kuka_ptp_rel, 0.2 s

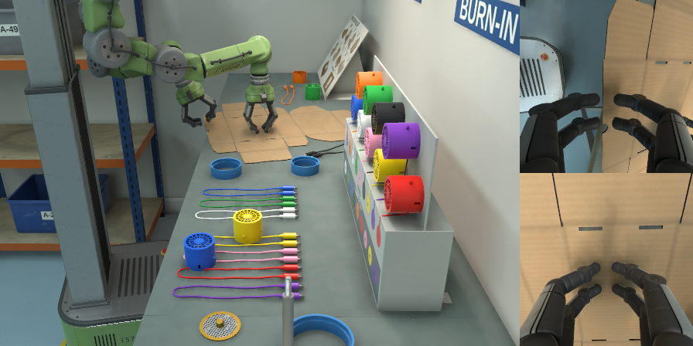R joints -22 -5 59 42 140 118 -18, 498 -30 18, 0 0 -100, -100 -1 0, 15, tips 19 -16 147, 18 16 146, -18 16 146, -18 -15 146. L joints -42 -34 18 122 130 109 5, 323 64 17, 38 0 -93, 93 0 38, 17, tips 18 16 131, 18 -16 130, -18 -15 130, -18 16 131. Torso joints 704. Base. Camera 217 -1596 608, 16 89 -43, 98 -18 -2

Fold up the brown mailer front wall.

R: GRIP(16.9)
L: PTP_REL {A1 -2.63, A2 -0.06, A3 -2.57, A4 -0.32, A5 -0.16, A6 -5.78, A7 6.55}
L: GRIP(16.3)
